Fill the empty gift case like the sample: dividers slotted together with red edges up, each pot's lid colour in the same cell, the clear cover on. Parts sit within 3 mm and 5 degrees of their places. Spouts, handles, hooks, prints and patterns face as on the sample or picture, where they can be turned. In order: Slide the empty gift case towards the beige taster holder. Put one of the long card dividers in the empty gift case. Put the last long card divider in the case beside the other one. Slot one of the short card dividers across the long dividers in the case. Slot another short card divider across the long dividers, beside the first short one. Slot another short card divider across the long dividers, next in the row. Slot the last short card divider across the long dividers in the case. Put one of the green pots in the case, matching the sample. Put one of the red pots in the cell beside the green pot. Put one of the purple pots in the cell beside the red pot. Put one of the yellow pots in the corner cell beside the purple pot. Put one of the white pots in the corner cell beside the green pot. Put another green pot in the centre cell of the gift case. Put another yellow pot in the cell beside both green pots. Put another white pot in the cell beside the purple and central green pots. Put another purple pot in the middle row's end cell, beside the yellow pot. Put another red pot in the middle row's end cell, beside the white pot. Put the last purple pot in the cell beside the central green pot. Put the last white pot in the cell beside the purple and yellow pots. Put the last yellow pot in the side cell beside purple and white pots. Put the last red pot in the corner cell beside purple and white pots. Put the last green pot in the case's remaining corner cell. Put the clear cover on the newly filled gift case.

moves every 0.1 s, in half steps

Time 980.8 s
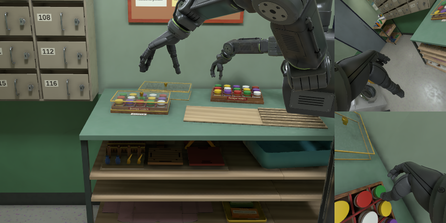C520 R562620728500600499451501587047t512509605i520568605m506569605r492533555l482532550e617565649 L489558499499600500594500467080t513510603i518411604m503410605r489410602l476412586e546504425

B542516501
B548518501
B554520500
B557522500
B558522501
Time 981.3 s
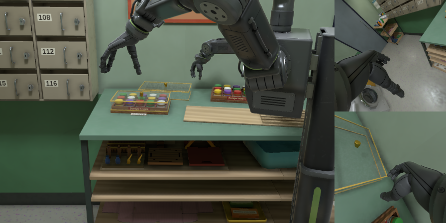C520 R532620727500600499451501587047t512509605i520568605m506569605r492533555l482532550e589565648 L460559498500600500594500467080t513510603i518411604m503410605r489410602l476412586e518504424

B557522501
B556521501
B552519501
B545517501
B537514500
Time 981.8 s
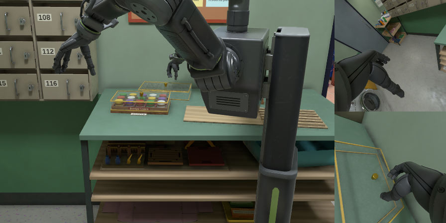C520 R500620725501600499451501587047t512509605i520568605m506569605r492533555l482532550e558565647 L429559497500600500595500467080t513510603i518411604m503410605r489410602l476412586e489504423

B529511500
B520507500
B510504500
hold
hold
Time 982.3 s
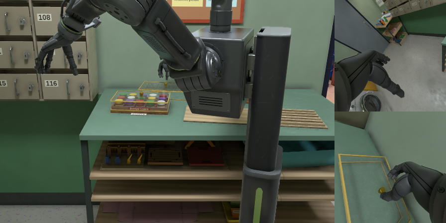C520 R491620725501600499451501587047t512509605i520568605m506569605r492533555l482532550e549564647 L419559496500600500595500467080t513510603i518411604m503410605r489410602l476412586e479504422

hold
hold
hold
hold
hold
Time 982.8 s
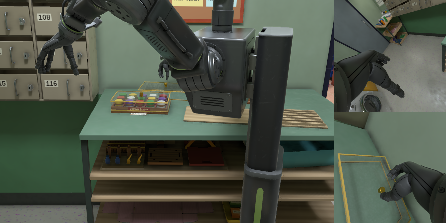C520 R491620725501600499451501587047t512509605i520568605m506569605r492533555l482532550e548565647 L420559496500600500595500467080t513510603i518411604m503410605r489410602l476412586e479504423

hold
R503496496500512500500t500504500i500496500m500496500
R502498498500526500500t500510500i500495500m500495500
R505500497500552500500t500505500i500495500m500495500
R507502497502574500500t500504500i500495500m500495500
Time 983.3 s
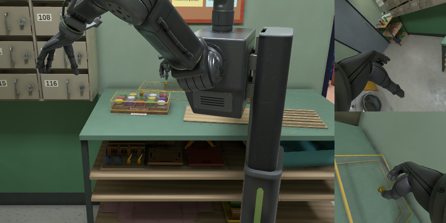C520 R492621725500600499463501593036t513516605i520564605m505564605r492533555l482532550e548565647 L420559496500600500595500467080t513510603i518411604m503410605r489410602l476412586e479504423

R509506497502584500500t500504500i500495500m500495500
R508512499504580501500t500504500i500499500m500499500l500501500
R506516499502558500500t501509498i500497499m500497499r500501498l500501499
R504518499502534500500t500501500i500499500m500499500r500501500l501500500
Rt500504499i500496500m500496500
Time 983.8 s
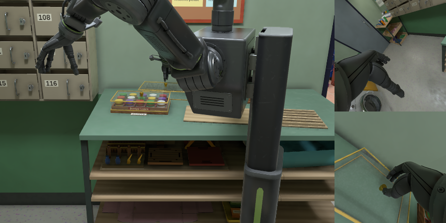C520 R493624725499600500512500599025t513522604i520559605m505560605r492534554l482533549e541567646 L420559496500600500595500467080t513510603i518411604m503410605r489410602l476412586e479504423

Rt499497501i500500501m500499501r500500501l500500501
hold
R501498496i500501500m500501500
Rt500499500
R501500496
R501506494500500498500
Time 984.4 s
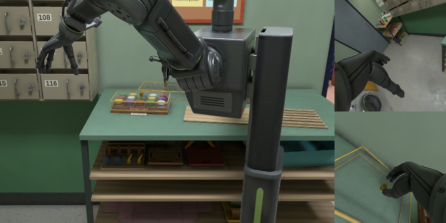C520 R493625725500600500514500599027t512520605i520559605m505559605r492534555l482533550e540568646 L420559496500600500595500467080t513510603i518411604m503410605r489410602l476412586e479504423

R501514492
R501526492
R501532494
R503528496
R502520498
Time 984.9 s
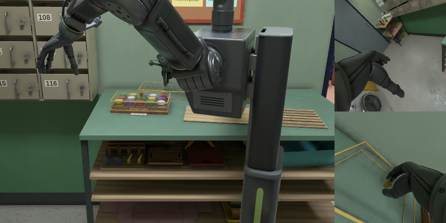C520 R493630724501600500514500599027t512520605i520559605m505559605r492534555l482533550e539570645 L420559496500600500595500467080t513510603i518411604m503410605r489410602l476412586e479504423

hold
hold
hold
Rt500503500i500497500m500497500
Rt500505500i500495500m500495500
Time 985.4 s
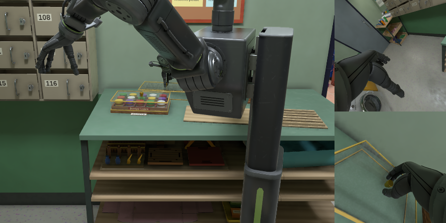C520 R493631724500600500514500599025t512520605i520558605m505558605r492534555l482533550e538570645 L420559496500600500595500467080t513510603i518411604m503410605r489410602l476412586e479504423

Ri500495500m500495500
Rt501506500i500495500m500495500
Rt501505500i500495500m500495500
Rt501506500i500495500m500495500
Rt500506500i500494500m500499500
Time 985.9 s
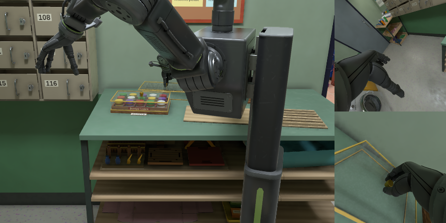C520 R493631724500600500514500599014t513525605i520551606m506552606r492534555l482533550e538570645 L420559496500600500595500467080t513510603i518411604m503410605r489410602l476412586e479504423

Rt500507500i500499500
Rt500508499
Rt500505499i499496499m500497499
Rt501508497i499493498m500494498r500500499l501500499
Rt501511496i498490497m499491497r500500497l501500498
Rt502513496
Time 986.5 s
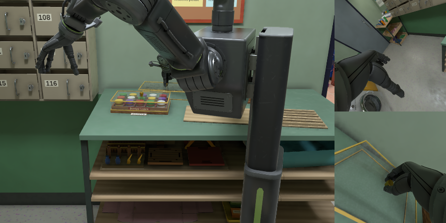C520 R493631724500600500514500599009t512528605i520549606m505551606r492534554l482533549e538570645 L420559496500600500595500467080t513510603i518411604m503410605r489410602l476412586e479504423

Rl501500498
Rt502513496r500500498l500500498
Rr500500498
hold
Rr500500498l500500498
R502500498
R502488498
R502474498r500501498l500501498
R502452498
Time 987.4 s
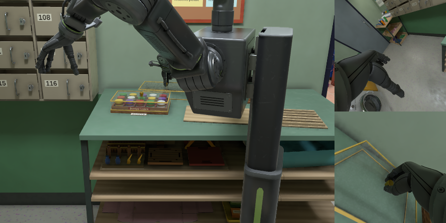C520 R493630725501600500514500599008t512528605i520549606m505550606r492534549l482533545e539570645 L420559496500600500595500467080t513510603i518411604m503410605r489410602l476412586e479504423

R501434496
R503424494
R505424495r499501499l500501499
R517430495
R532442494
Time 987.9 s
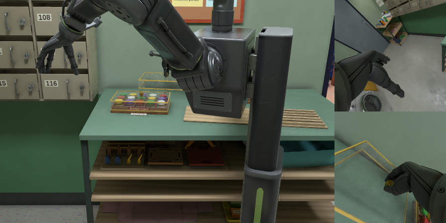C520 R494616724501600500514500599008t512528605i520549606m505550606r492535547l482535543e544564647 L420559496500600500595500467080t513510603i518411604m503410605r489410602l476412586e479504423

R557454490
R578468486
R601480482
R615488480
R626492478
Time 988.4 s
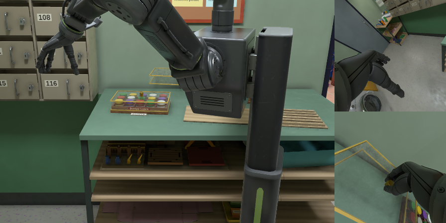C520 R510610722500600501514499599008t512528605i520549606m505550606r491536547l482535543e562556646 L420559496500600500595500467080t513510603i518411604m503410605r489410602l476412586e479504423

R630494477500502500500e598436473
R632494477
R632496477
R632496477
R630496477
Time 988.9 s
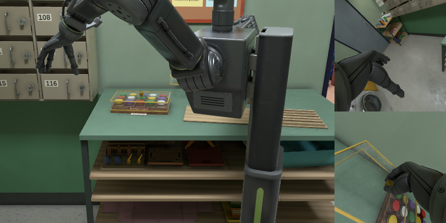C520 R538610718500600501515499599008t512528605i520549606m505550606r491536547l482535543e582542639 L420559496500600500595500467080t513510603i518411604m503410605r489410602l476412586e479504423

R630496477
R630496479t500512496
R630496479
R628494478
R628496478
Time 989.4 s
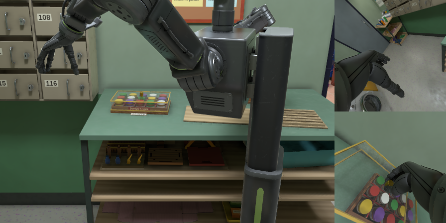C520 R566610714500600501515499599008t512528605i520549606m505550606r491536547l482535543e594533630 L420559496500600500595500467080t513510603i518411604m503410605r489410602l476412586e479504423

R622500477
R609508481
R590516484
R559516488
R532514494
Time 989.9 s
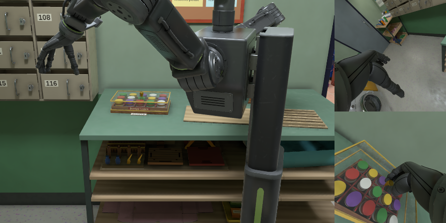C520 R588613711500600501515499599008t511528605i520548606m505550606r491536547l482535543e600532624 L420559496500600500595500467080t513510603i518411604m503410605r489410602l476412586e479504423

hold
hold
hold
hold
R494502491501504496500e498498502
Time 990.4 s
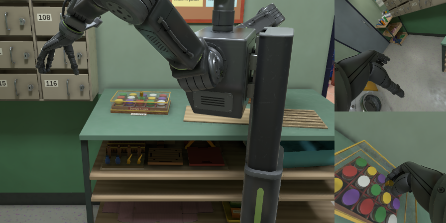C520 R590614711500600501515499599008t511528605i520548606m505550606r491536547l482535543e600533624 L420559496500600500595500467080t513510603i518411604m503410605r489410602l476412586e479504423

R486510485503506494500e493494505
R486526485505506495500
R490538490
R495540495
R498530498
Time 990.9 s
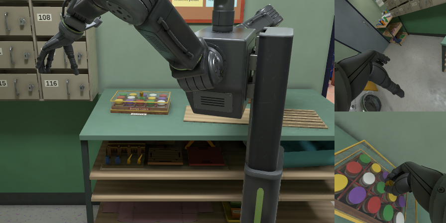C520 R588621710503600503518497598008t511528605i520548606m505550606r491536547l482535543e599534626 L420559496500600500595500467080t513510603i518411604m503410605r489410602l476412586e479504423

R504516501
R508506501
R512498502
R511498504
R509500504500502502500
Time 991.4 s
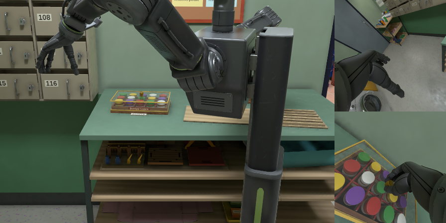C520 R589623711503600503518497598008t511528605i520548606m505550606r491536547l482535543e598536627 L420559496500600500595500467080t513510603i518411604m503410605r489410602l476412586e479504423

R506502503498500502500
R504502501495500503500
R502502498495500503500
R500502498
R498502498
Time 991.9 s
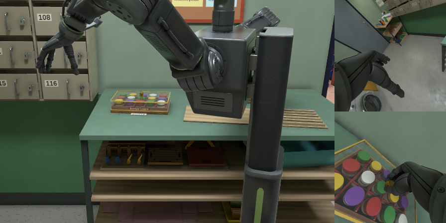C520 R589625711501600500519500598008t511528605i520548606m505550606r491536547l482535543e597536628 L420559496500600500595500467080t513510603i518411604m503410605r489410602l476412586e479504423

R499502496500500502500t502513496m500494497
hold
hold
hold
R500504498
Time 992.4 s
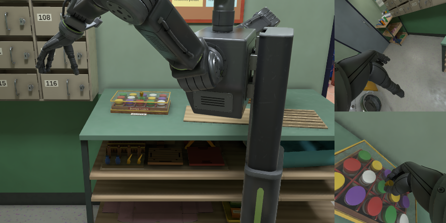C520 R589625711500600499518501598008t512528605i520548606m505550606r491536547l482535543e597537628 L420559496500600500595500467080t513510603i518411604m503410605r489410602l476412586e479504423

R500510498
R500514498
R500512498t502510497i499494498m500495497
R500506498t501503499i500498499m500498499
R501504496t500499500i500501500m500501500
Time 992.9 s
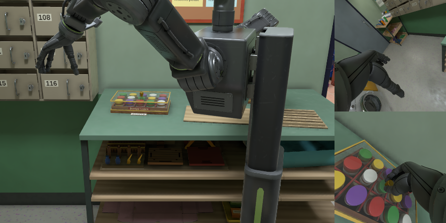C520 R589627711500600500519500598009t512528605i520549605m505550605r491536547l482535543e596538630 L420559496500600500595500467080t513510603i518411604m503410605r489410602l476412586e479504423

Rt500498500i500502500m500501500
R502504498t500498500i500502500m500502500
Rt500497500i500503500m500503500
Rt500493500i500508500m500507500r500500501l500500501
Rt501487500i500514500m500513500r500499504
Rt501485500i500515500m501514500r500499503l500498504
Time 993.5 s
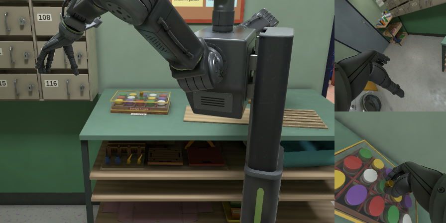C520 R589628711500600500519500598020t512523604i520555605m505557605r491535548l481535543e596538630 L420559496500600500595500467080t513510603i518411604m503410605r489410602l476412586e479504423

Rt501487500i499513500m501511500r500499506l500499503
Rt501491500i499509500m501507500r500499504l501499505
Rt501496500r500499504l501499503
Rt500502500i500501500m500500501l501499503
Rt500509499i501498500m500498500r500500501
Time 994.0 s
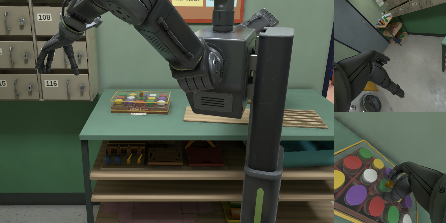C520 R589628711500600500518500598044t513510604i519567605m506567605r491533555l482533549e596538630 L420559496500600500595500467080t513510603i518411604m503410605r489410602l476412586e479504423

Rt500514499i500495500m500495500r500501498l500500499
Rt501515498i500493500m500494499r500500497
Rl501500498
Rt500507499i500494500m500496500r500500498l501501498
Ri500494500m500497500r500500498
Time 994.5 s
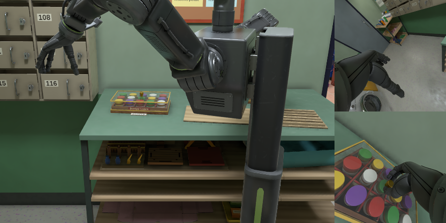C520 R589628711500600500519500598023t514526603i520562605m506560604r492534552l483533547e596538630 L420559496500600500595500467080t513510603i518411604m503410605r489410602l476412586e479504423

Rt500502500i500496500r500500498l500500498
Rt500501500r500500498l500500498
Rt500500501r500501498
R500500498t500499501i500499500m500501501r500501499
R500490498t499494501i500503500m500505501r500500501l500500501
R501474496t499485501i500511501m500512501r500500504l500500503
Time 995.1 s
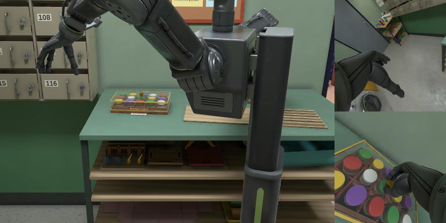C520 R589627711500600500519500598023t513524604i520559605m506560605r492534550l482533545e596538629 L420559496500600500595500467080t513510603i518411604m503410605r489410602l476412586e479504423

R499444492t499479500i500516500m500515500r500500503
R495420481i500513500m500513500r500500502
R489402459m500507500r500500502l500500501
R484400440l500500501
R480408431r500500502l500500501
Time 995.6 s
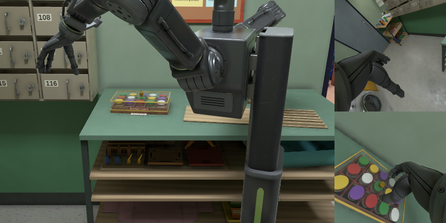C520 R588612706500600500519500598059t512504604i520575605m506575605r492534554l482533548e601528621 L420559496500600500595500467080t513510603i518411604m503410605r489410602l476412586e479504423

R481424436l500500501
R486448453r500500501l500500501
R493470470
R497488485
hold
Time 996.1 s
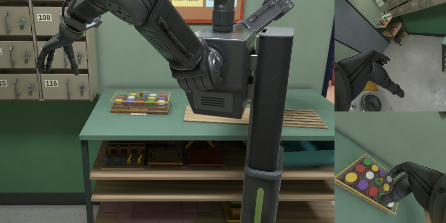C520 R585601696500600500519500598059t512503604i520575605m506575605r492534555l482533549e603519612 L420559496500600500595500467080t513510603i518411604m503410605r489410602l476412586e479504423

hold
hold
hold
hold
hold
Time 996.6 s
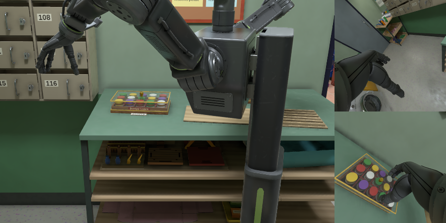C520 R585601696500600500518500598059t512503604i520575605m506575605r492534555l482533549e604519612 L420559496500600500595500467080t513510603i518411604m503410605r489410602l476412586e479504423

hold
hold
hold
hold
hold
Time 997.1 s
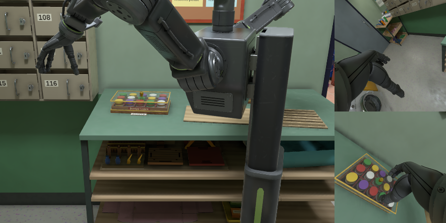C520 R585601696500600499518501598059t512503604i520575605m506575605r492534555l482533549e604519612 L420559496500600500595500467080t513510603i518411604m503410605r489410602l476412586e479504423

done
